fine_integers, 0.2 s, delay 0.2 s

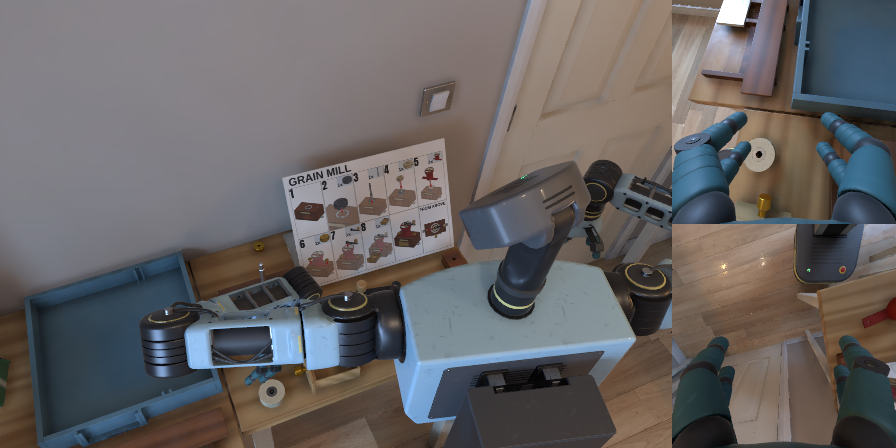R 349 -301 211, 0 0 -100, 0 100 0, 112, tips 19 -66 131, 19 66 131, -19 66 131, -19 -66 131. L 211 421 115, -22 55 -81, 93 37 0, 76, tips 19 46 131, 19 -46 131, -19 -46 131, -19 46 131. Base. Camera -388 331 1274, 63 -9 -77, -13 -99 2
34868,-30110,21083,6,-31398,13,11170,1857,-6586,13115,1857,6574,13120,-1857,6571,13121,-1857,-6573,13120,21145,42058,11505,-14501,-21341,-4669,7617,1860,4628,13105,1857,-4608,13095,-1857,-4557,13084,-1857,4589,13112,0,0,0

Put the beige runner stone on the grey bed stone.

34835,-30138,21080,4,-31407,2,11170,1857,-6583,13117,1857,6567,13123,-1857,6567,13123,-1857,-6567,13123,17449,39524,8776,-13368,-21265,-4792,7637,1859,4651,13087,1857,-4639,13093,-1857,-4582,13084,-1857,4557,13071,-1,-4,-3
